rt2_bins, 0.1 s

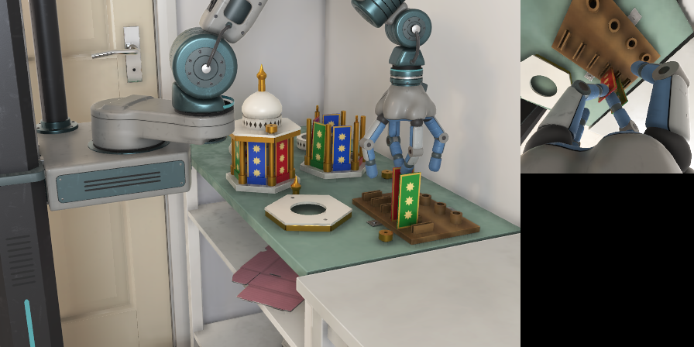R 540 -216 883, -1 -6 -100, -10 -99 6, 0, tips 0 -10 157, 64 0 158, 0 8 157, -64 0 157. Base. Camera -173 -1286 1304, 34 88 -33, 93 -37 -1

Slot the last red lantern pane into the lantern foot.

0 128 128 132 128 128 128 255 128 128 128 128 128 128 128 128 128 128 128 128 128 128 128
